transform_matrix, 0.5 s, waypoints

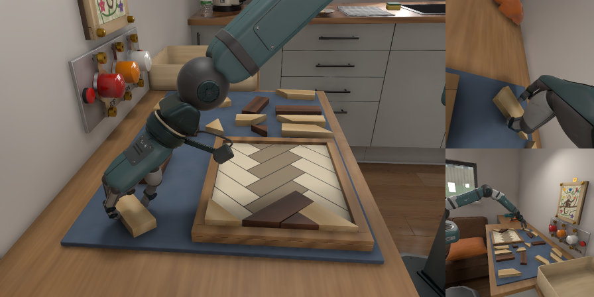R 801 -31 31, 15 -32 -94, 93 38 3, 22, tips 15 20 124, 15 71 125, 7 44 65. Base. Camera 773 446 382, -24 -85 -48, -96 28 -2
matrix: -0.345 0.926 0.155 0.801 0.871 0.377 -0.316 -0.031 -0.351 0.026 -0.936 0.031; gripper: 0.022; thumb: 0.015 0.020 0.124; index: 0.015 0.071 0.125; middle: 0.007 0.044 0.065
base: 0.000 0.000 0.000

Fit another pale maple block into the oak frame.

matrix: -0.426 0.872 0.241 0.799 0.779 0.489 -0.392 -0.030 -0.459 0.020 -0.888 0.043; gripper: 0.007; thumb: 0.015 0.027 0.123; index: 0.016 0.064 0.124; middle: 0.007 0.045 0.064
